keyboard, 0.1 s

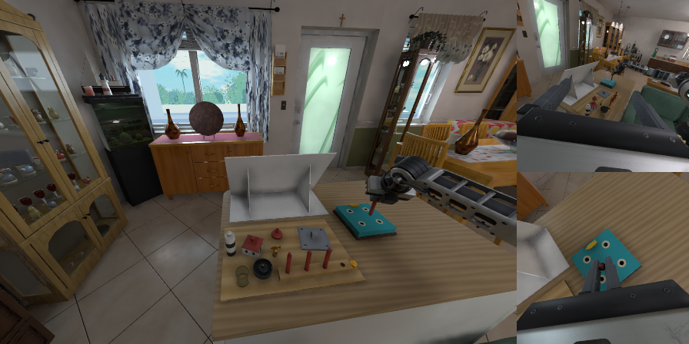R 412 353 497, 20 79 58, 95 0 -32, 10. L -308 95 178, 82 7 57, 56 5 -82, 110. Base. Camera 494, 0 45 89, 100 0 0

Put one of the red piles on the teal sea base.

R> d2 f5 w2 x10
